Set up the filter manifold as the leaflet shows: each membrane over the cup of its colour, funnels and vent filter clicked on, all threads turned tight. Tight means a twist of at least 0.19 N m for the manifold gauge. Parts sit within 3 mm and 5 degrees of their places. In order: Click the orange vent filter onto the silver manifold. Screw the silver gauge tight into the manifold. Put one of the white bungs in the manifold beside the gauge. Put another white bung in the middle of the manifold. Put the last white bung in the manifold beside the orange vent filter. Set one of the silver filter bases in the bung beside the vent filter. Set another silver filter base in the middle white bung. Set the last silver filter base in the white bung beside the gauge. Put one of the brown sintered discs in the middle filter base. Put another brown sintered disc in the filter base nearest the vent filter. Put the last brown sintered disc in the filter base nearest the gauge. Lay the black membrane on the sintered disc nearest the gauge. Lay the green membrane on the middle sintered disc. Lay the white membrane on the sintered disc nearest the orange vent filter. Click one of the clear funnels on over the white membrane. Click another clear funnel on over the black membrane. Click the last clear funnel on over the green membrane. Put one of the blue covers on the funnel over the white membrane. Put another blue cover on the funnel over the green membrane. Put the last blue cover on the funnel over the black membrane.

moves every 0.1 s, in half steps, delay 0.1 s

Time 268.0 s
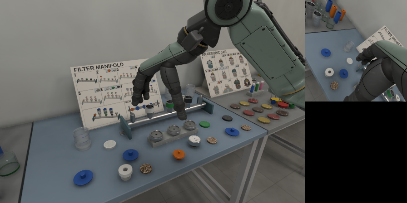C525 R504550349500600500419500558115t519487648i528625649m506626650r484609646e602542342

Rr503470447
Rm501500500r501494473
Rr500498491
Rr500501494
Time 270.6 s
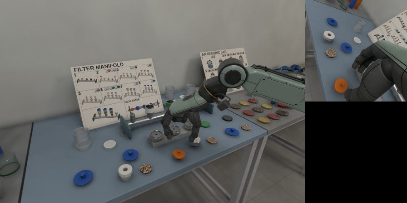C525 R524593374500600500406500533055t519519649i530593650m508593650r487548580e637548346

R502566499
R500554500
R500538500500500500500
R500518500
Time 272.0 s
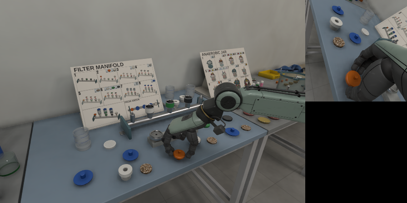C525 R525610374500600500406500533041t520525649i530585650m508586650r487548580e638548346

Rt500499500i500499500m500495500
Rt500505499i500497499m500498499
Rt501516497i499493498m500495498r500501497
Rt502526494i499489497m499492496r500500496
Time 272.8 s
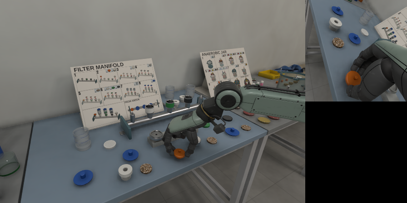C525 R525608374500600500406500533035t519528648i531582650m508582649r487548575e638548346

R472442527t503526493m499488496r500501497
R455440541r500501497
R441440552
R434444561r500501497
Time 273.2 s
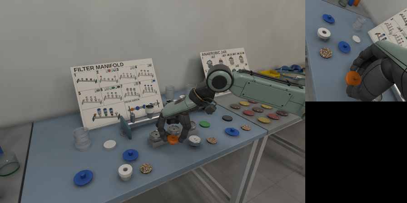C525 R517596381500600500406500533034t519528649i531581650m508582649r487549571e631548348

R432450565
R428460567
R427466568t504526493r500502498
R426472571
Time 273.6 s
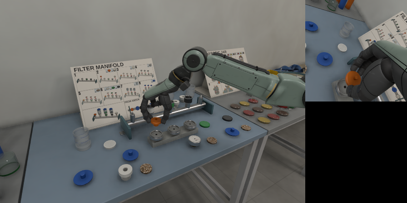C525 R502586396500600500406500533034t519528649i531581650m508582649r486550569e612544356

R424474572
R428474567
R434474561
R447476551
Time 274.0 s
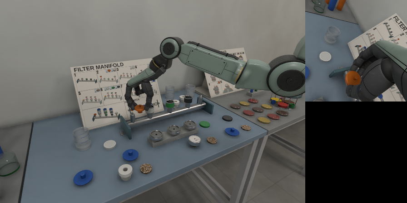C525 R487581409501600499406501533034t520528649i531581650m508582649r486552567e594536367

R459478537
R476486522
R491494508
hold
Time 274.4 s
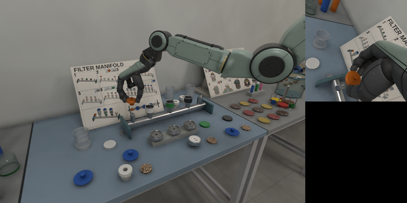C525 R478576418501600500406501533034t520528649i531581650m508582649r486552567e584529373

R500500500
hold
R500512500
R499534503
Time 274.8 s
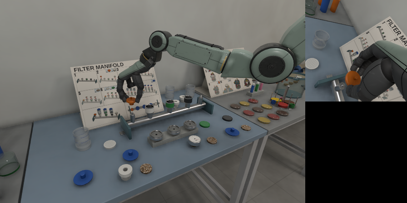C525 R478576418500600500406500533034t520528649i531581650m508582649r486552567e584529373

R499544503
R499538503
R500528500
R502520499
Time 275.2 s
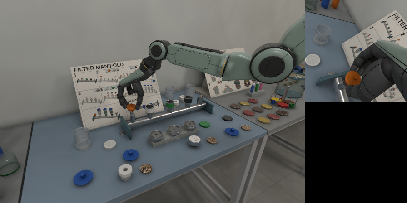C525 R478585419500600500406500533034t520528649i531581650m508582649r486552567e584529374

R502516499
R502518499
R502522499
R502524499
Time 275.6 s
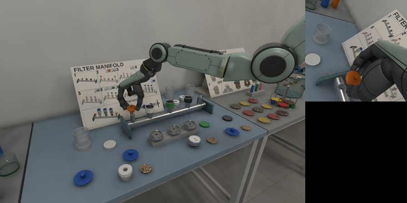C525 R477586419499600500406499533034t520528649i531581650m508582649r486552567e584529374

R502524499t502526493
hold
hold
R502506499
R503488498
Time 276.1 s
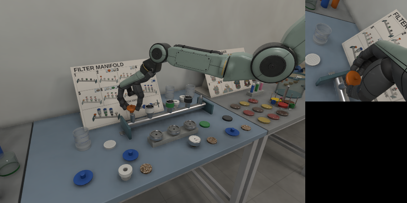C525 R477586419499600500406499533034t519528648i531581650m508582649r486552567e584529374

R502468499
R500452500
R502466499
R502488499
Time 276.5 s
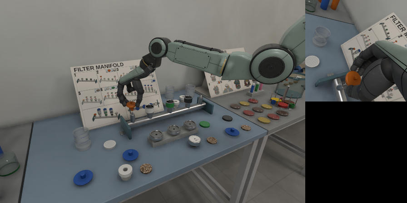C525 R477580419500600500406500533034t519528648i531581650m508582649r486552567e584529373

R498500501
hold
hold
R500502500
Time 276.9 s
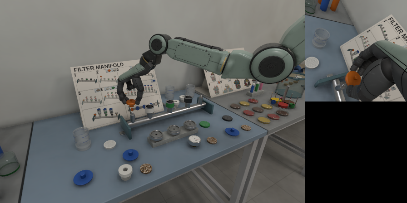C525 R477579419500600500406500533034t519528648i531581650m508582649r486552567e584529374

R500506500
R500514500
R500522500
R500526500
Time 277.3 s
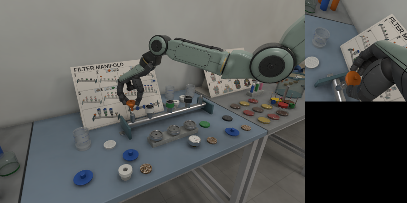C525 R477580419500600500406500533034t519528648i531581650m508582649r486552567e584529374

R500528500
R500524500
R500518500
R502516499
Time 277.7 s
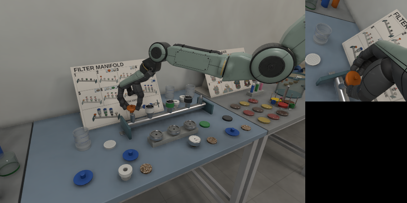C525 R477586419500600500406500533034t519528648i531581650m508582649r486552567e584529374

R500520500
R500522500
R502524499
hold
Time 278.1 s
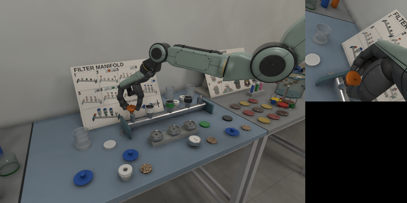C525 R477586419499600500406499533034t519527648i531581650m508582649r486552567e583529374

R502524499
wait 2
R502506499
R502488499
R500468500
R500452500
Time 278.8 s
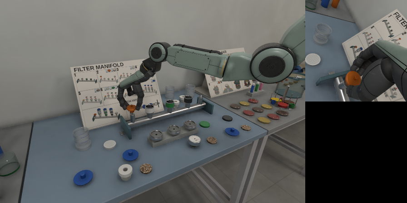C525 R477585419500600500406500533034t519527648i531581650m508582649r486552567e584529374

R503466501
R502488499
hold
R498502501
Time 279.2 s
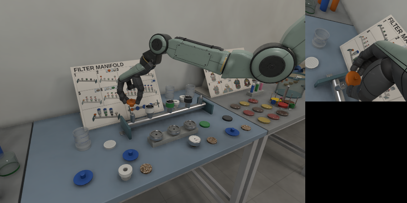C525 R478579419500600500406500533034t519527648i531581650m508582649r486552567e584529374

hold
hold
R502502499
R502506499
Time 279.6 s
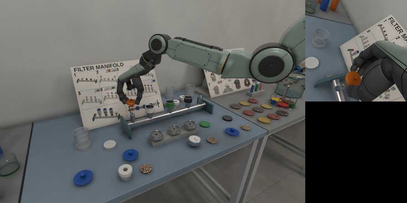C525 R477579419500600500406500533034t519527648i531581650m508582649r486552567e584529374

R502514499
R502520499
R500526500
R500528500
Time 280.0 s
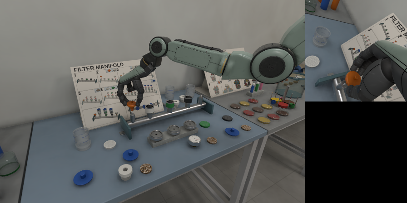C525 R478581419500600500406500533034t519527648i531581650m508582649r486552567e584529373

R500524500
R500518500
R500514500
R500514500
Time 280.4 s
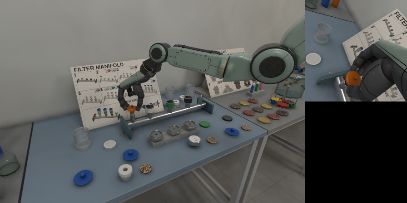C525 R478586419500600500406500533034t519527648i531581650m508582649r486552567e584529373

R501510502
R501508502
hold
hold
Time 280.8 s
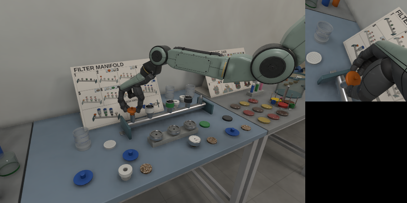C525 R478589419500600500406500533034t519527648i531581650m508582649r486552567e584529373

R498510501t504537488i497482494m499483494
R501514502t504542485i497479493m499481493
R501520502
R501526502t505543484
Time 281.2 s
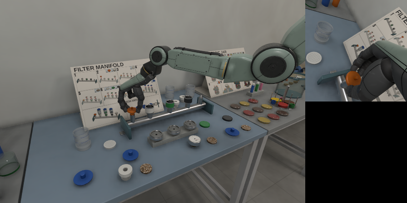C525 R478589419499600500406499533034t519528648i531580650m507581649r486552567e584529373

R501530502
R501532502
R501534502
hold
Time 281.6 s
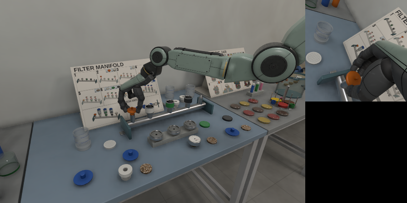C525 R478589419499600500406499533033t519527648i531580650m507580649r486552567e584529374

hold
hold
R501524502t502523495i498490498m500491497
R501516502t499500500i500499500m500499500
R501508502t500499500i500501500m500501500
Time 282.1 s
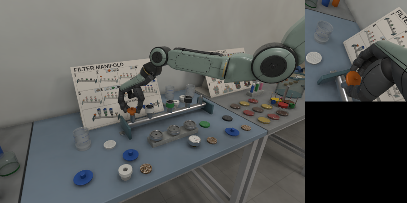C525 R478589419499600500406499533034t519527648i531580650m507581649r486552567e584529373

R501502502
R503498501t500501500i500501500m500501500
R503496501t500500499i500501500m500501500
R501496502t500497500i500505500m500505500r500500501
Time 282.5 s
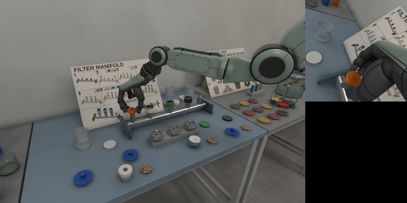C525 R478589419500600500406500533039t519524649i532583650m507583649r486552567e584529373

R500494500t500493500i499510500m500510500r500498505
R500480500t500492500i499513499m500512500r500499506
R501464497t500493500i499510500m501510500r500499506
R510444494500496500500i500505500r500499506
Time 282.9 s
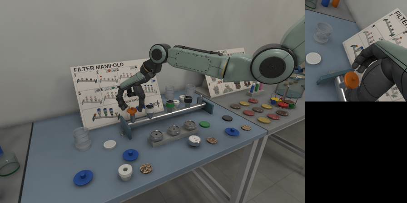C525 R478586419500600500406500533057t519518648i531594650m507594649r486551572e584529373

R526438489500492500500t500499500r500499505
R553454480500488500500r500498505
R580480470499484498500r500499503
R595500464499482498500
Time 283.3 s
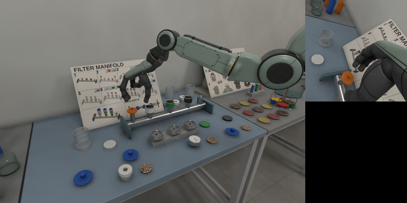C525 R486575415499600501404499527062t519515648i531597650m508597649r487549579e589533372

R596510461499482498500
R594518462499482498500
R592522463499482498500
R592526463498484497500
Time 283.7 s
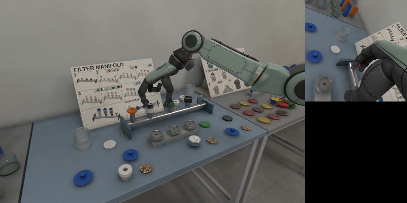C525 R507577407499600501401499514062t519516648i531597650m508597649r487548580e606542364

R592530463498484497500
R592534463499484498500
R589536462499486498500
R581536467499488498500
